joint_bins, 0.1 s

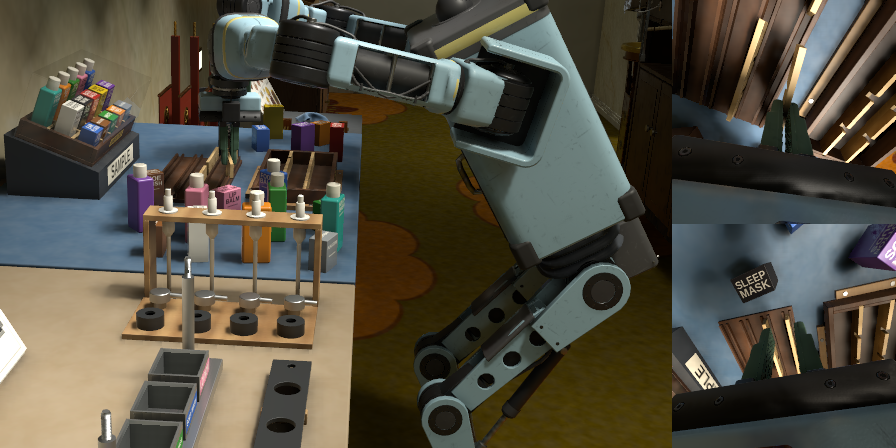R joints 125 32 -81 89 93 -102 -32, 555 -165 122, 1 -1 -100, -100 0 -1, 24. L joints 135 20 -103 88 -77 83 -11, 540 74 71, 0 1 -100, -98 -22 0, 5. Torso joints 357. Base. Camera 299 1829 525, 2 -95 -31, -100 -3 4

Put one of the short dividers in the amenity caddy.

127 120 124 125 127 133 133 56 133 130 125 137 131 126 160 0 128 128 128 128
